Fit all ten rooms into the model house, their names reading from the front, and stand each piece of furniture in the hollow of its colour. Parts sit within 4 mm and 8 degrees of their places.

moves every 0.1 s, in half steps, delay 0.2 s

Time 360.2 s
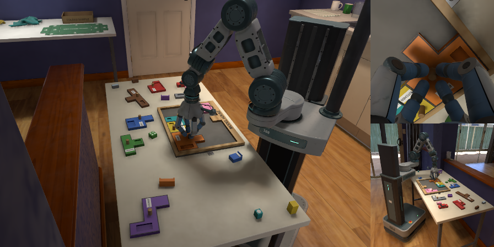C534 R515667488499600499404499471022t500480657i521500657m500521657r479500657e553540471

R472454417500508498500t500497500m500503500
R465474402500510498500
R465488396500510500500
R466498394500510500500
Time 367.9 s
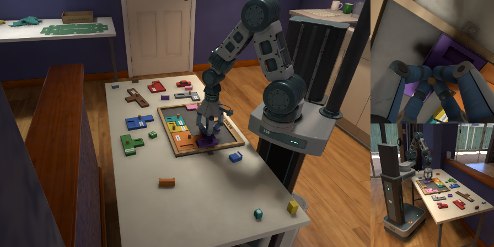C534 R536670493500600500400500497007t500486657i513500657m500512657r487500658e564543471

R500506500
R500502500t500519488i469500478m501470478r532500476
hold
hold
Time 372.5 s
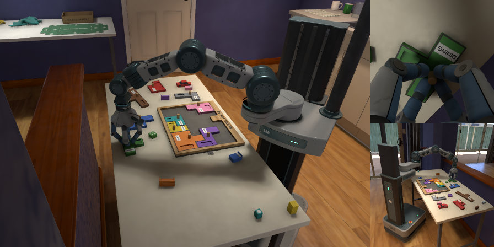C534 R448674479500600500401500490016t500482657i515500658m500517657r485500658e513577471

Rt500505500i500500499m500499500r500500499
Rt500503498i492500496m500494497r508500496
Rt500510493i479500489m500482489r521500489
R500498500t500517489i469500481m500471481r531500481
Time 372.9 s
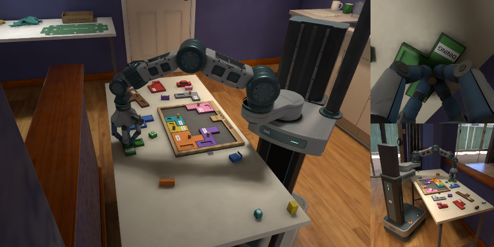C534 R448674479500600500401500490010t500486658i515500658m500515658r485500658e513577472

R500484500t500519488i467500478m500468478r533500478
R502464500e511486495
R514440503
R527426511500496500500
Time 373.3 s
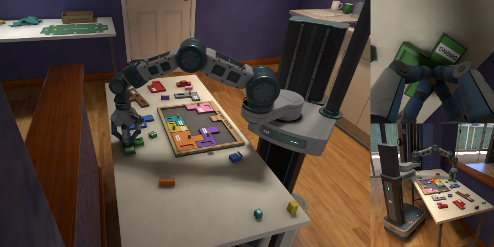C534 R449671479500600500401500490007t500487656i513500657m500513657r487500657e514576471

R556432523500486500500
R581452534500472498500
R597472539500458498500
R601488541500450498500
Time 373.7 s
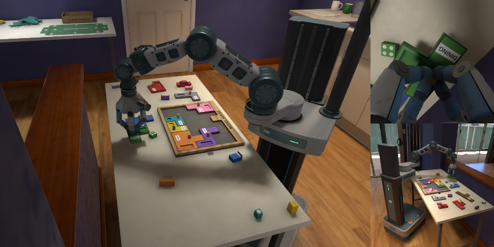C534 R457658482499600500402499483007t500487656i513500657m500513657r487500657e521566471

R602496544500446498500
R603498542500446498500
R603500542500446498500
R603500542500446498500
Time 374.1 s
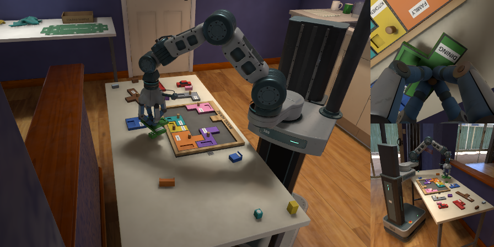C534 R481656492499600500417499444007t500487656i513500657m500513657r487500657e538551473

R603500542500446498500
R603500542502446498500e558476501
R601500541502446498500
R603498540500446498500
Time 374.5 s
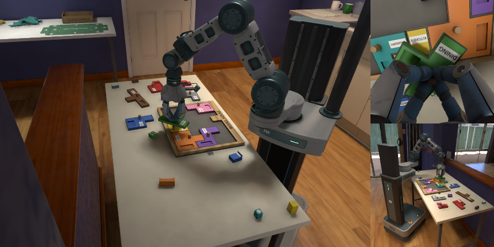C534 R500656500499600500441499419007t500487656i513500657m500513657r487500657e547545474

R603500542500446498500
R601504541500446498500
R599512539500448498500
R593522539500456498500
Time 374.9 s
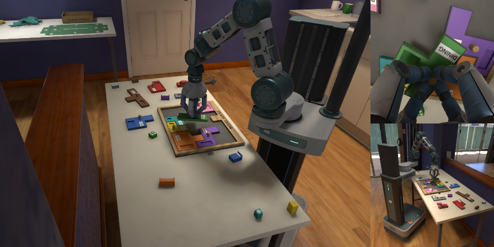C534 R521656509500600500476500403007t500487656i513500657m500513657r487500657e559541475

R571536531500472500500
R546546520502486500500
R523544510
R508532503500500498500
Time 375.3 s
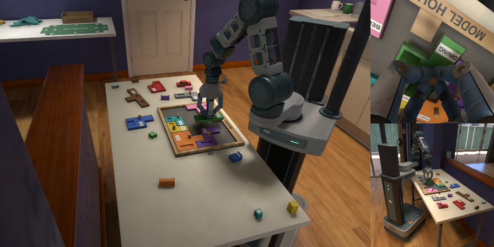C534 R539662516499600499503499400007t500487656i513500657m500513657r487500657e565539480

R500516500
hold
R500500500
hold
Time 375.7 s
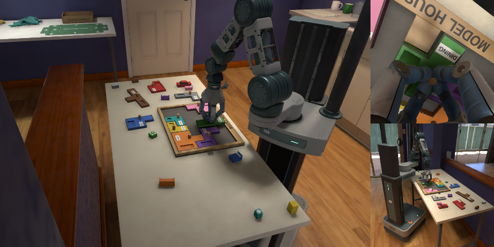C534 R540668517500600500504500400007t500487656i513500657m500513657r487500657e562542485

hold
R500500502500496500500i468501478m500468477r532501478
R500502502498492502500
R500504502
hold
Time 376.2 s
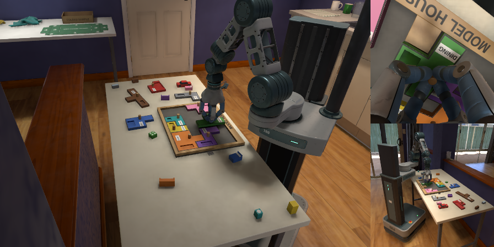C534 R540668517500600499506499400007t500487656i513500657m500513657r487500657e562542485

R500506500
R500510500
R500514500
R500516500
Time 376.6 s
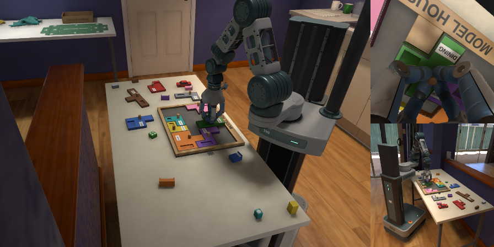C534 R540670517499600499507499400007t500487656i513500657m500513657r487500657e562543487

R500512500
R500506500
hold
hold
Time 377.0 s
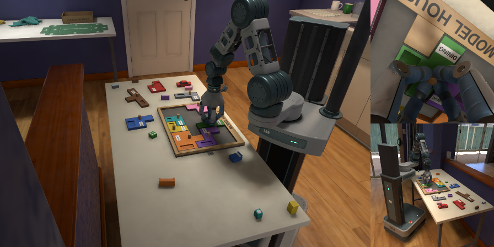C534 R540672518499600499507499400007t500487656i513500657m500513657r487500657e561544488

Rt500513493i475501485m500475484r525501485
Rt500505498i491500496m500491496r509500496
R500498500t500499500i501500500m500501500r499500500
R500494500t500497500i503500500m500503500r497500500
R500480500t500495499i505500499m500505499r495500499
R500464500t500499500i502500499m500501499r498500499
R500440500t500492501i508500500m500507500r492500500
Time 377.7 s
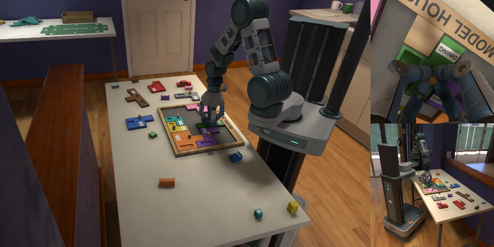C534 R540671517499600499507499400013t500484656i516500658m500516658r484500658e561543487

R500424500502500498500t500491501i510500500m500510500r489500500
R500432500t500491500
R500452500t500495500m500506500
R500476500r498500500
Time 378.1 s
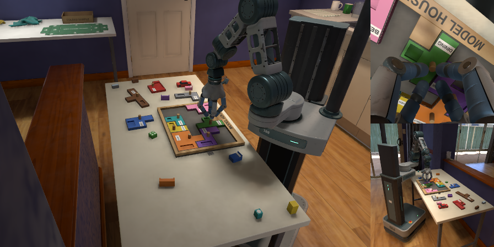C534 R540660518500600500507500400026t500477657i523500657m500522657r477500657e566539480

R500492500
hold
hold
B498500503
